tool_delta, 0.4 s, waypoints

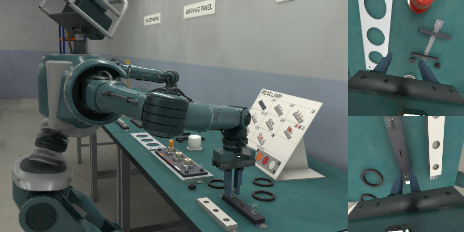R 172 383 909, 0 100 0, -93 0 -38, 18. L -8 333 1566, 1 100 0, 93 -1 38, 70. Base. Camera 419, 0 19 98, 100 -2 0

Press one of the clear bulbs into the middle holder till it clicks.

R468498440500500500492 L500500501501500499501 B500500500
